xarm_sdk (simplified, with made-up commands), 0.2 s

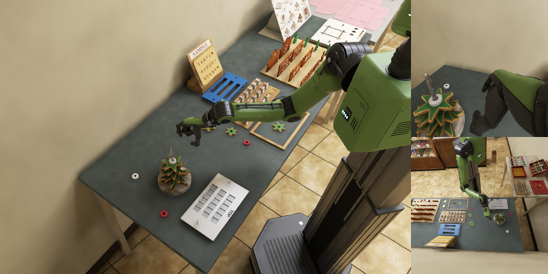R 556 -316 153, 37 24 -90, 59 -81 3, 31, tips 15 15 108, 16 79 109, 6 44 73, -10 40 65. Base. Camera 668 526 1159, -15 -64 -76, -98 22 1
arm.set_servo_cartesian([555.9, -315.8, 152.6, 178.2, -25.7, 36.9])
arm.set_gripper_position(276)
arm.move_thumb(15.5, 15.0, 108.0)
arm.move_index(15.6, 78.9, 108.7)
arm.move_middle(6.3, 43.6, 73.2)
arm.move_ring(-10.0, 40.3, 64.9)
base.move(0.0, 0.0, 0.0)

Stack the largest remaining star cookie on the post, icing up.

arm.set_servo_cartesian([522.9, -356.3, 136.5, 177.9, -26.1, 32.1])
arm.set_gripper_position(278)
arm.move_thumb(15.5, 15.2, 107.7)
arm.move_index(15.2, 79.0, 108.5)
arm.move_middle(6.3, 43.7, 73.8)
